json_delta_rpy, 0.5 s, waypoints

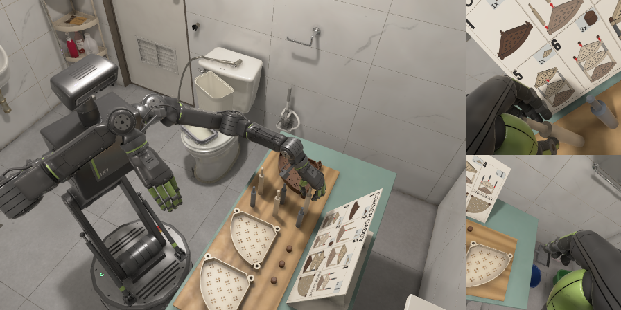R 427 -21 493, 0 0 -100, 100 0 0, 96, tips 15 -12 123, 21 106 124, 4 106 125, -13 107 122, -28 104 102. L 601 487 129, 0 0 -100, -96 -27 1, 23, tips 15 -28 125, 21 -66 125, 4 -66 125, -12 -67 122, -28 -70 109. Base. Camera 992 -341 1338, -46 48 -75, 72 70 0

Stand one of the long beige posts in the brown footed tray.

{"right": {"position": {"x": -0.1, "y": -0.3, "z": 0.1}}, "left": {"position": {"x": -0.2, "y": -0.5, "z": -10.7}, "grip": 0.01, "thumb": {"thumb_x": 0.0, "thumb_y": -2.7, "thumb_z": -0.8}, "index": {"index_x": 0.1, "index_y": 3.7, "index_z": -0.7}, "middle": {"middle_x": 0.0, "middle_y": 10.3, "middle_z": 0.1}, "ring": {"ring_x": 0.0, "ring_y": 9.6, "ring_z": 0.0}, "little": {"little_x": -0.1, "little_y": 10.7, "little_z": 0.0}}}
